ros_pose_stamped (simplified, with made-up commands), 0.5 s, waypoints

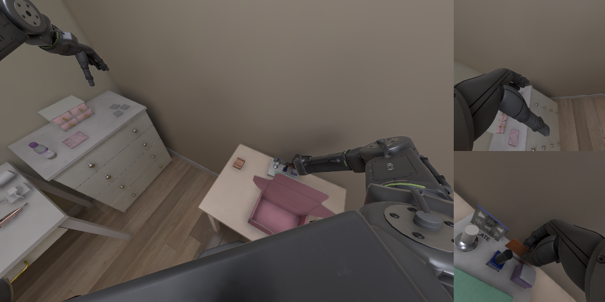R 447 -493 825, 4 -7 -100, 75 -65 8, 0, tips 11 32 104, 20 44 105, 5 45 105, -9 36 47, -18 35 43. L 722 264 1299, 0 0 -100, -98 22 0, 81, tips 13 10 103, 18 -89 104, 3 -90 105, -11 -90 102, -24 -88 86. Base. Head -15 54. Camera 125 -20 1560, 57 -15 -81, -26 -97 0
right_pose: {position: {x: 0.4472, y: -0.4932, z: 0.8253}, orientation: {x: 0.909, y: 0.415, z: 0.006, w: 0.041}}
right_gripper: {position: 0.0003}
right_thumb: {thumb_x: 0.0112, thumb_y: 0.0318, thumb_z: 0.1040}
right_index: {index_x: 0.0201, index_y: 0.0442, index_z: 0.1054}
right_middle: {middle_x: 0.0047, middle_y: 0.0452, middle_z: 0.1049}
right_ring: {ring_x: -0.0087, ring_y: 0.0357, ring_z: 0.0472}
right_little: {little_x: -0.0183, little_y: 0.0349, little_z: 0.0427}
left_pose: {position: {x: 0.7222, y: 0.2639, z: 1.2990}, orientation: {x: 0.625, y: -0.781, z: 0.000, w: 0.000}}
left_gripper: {position: 0.0806}
left_thumb: {thumb_x: 0.0127, thumb_y: 0.0104, thumb_z: 0.1033}
left_index: {index_x: 0.0177, index_y: -0.0891, index_z: 0.1042}
left_middle: {middle_x: 0.0034, middle_y: -0.0896, middle_z: 0.1052}
left_ring: {ring_x: -0.0105, ring_y: -0.0901, ring_z: 0.1021}
left_little: {little_x: -0.0237, little_y: -0.0879, little_z: 0.0857}
base: {forward: 0.0000, left: 0.0000, turn_left: 0.000}
head: {pan: -0.262, tilt: 0.942}

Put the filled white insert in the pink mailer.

right_pose: {position: {x: 0.4472, y: -0.4933, z: 0.8250}, orientation: {x: 0.909, y: 0.415, z: 0.006, w: 0.042}}
right_gripper: {position: 0.0127}
right_thumb: {thumb_x: 0.0116, thumb_y: 0.0267, thumb_z: 0.1041}
right_index: {index_x: 0.0201, index_y: 0.0518, index_z: 0.1054}
right_middle: {middle_x: 0.0047, middle_y: 0.0519, middle_z: 0.1050}
right_ring: {ring_x: -0.0087, ring_y: 0.0342, ring_z: 0.0517}
right_little: {little_x: -0.0179, little_y: 0.0338, little_z: 0.0468}
left_pose: {position: {x: 0.7222, y: 0.2638, z: 1.2991}, orientation: {x: 0.625, y: -0.781, z: 0.000, w: 0.001}}
base: {forward: 0.0001, left: 0.0001, turn_left: 0.000}
